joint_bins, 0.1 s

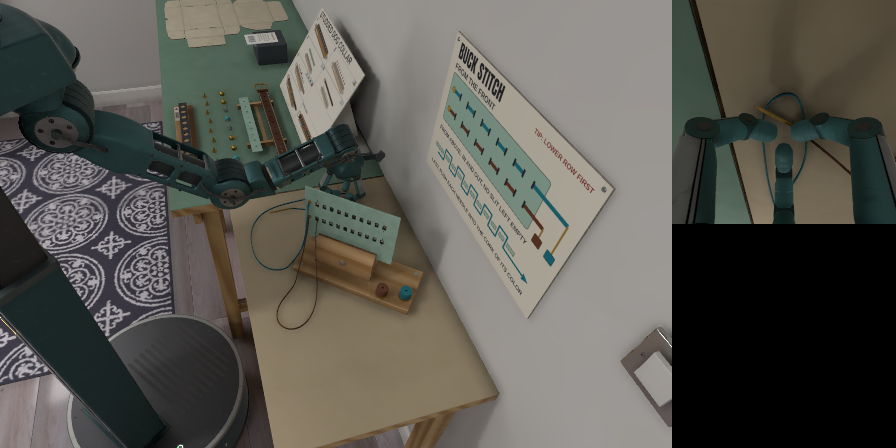R joints 35 43 68 32 -86 129, 567 -273 19, 0 0 -100, -94 -35 0, 17, tips 0 -16 136, 14 8 136, -15 8 136. Torso joints 581. Base. Camera -194 -753 889, 56 37 -74, 59 -81 4

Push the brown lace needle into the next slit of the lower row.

130 132 121 136 116 108 29 128 128 128 128 128 128 128 128 128 128 128 128 128
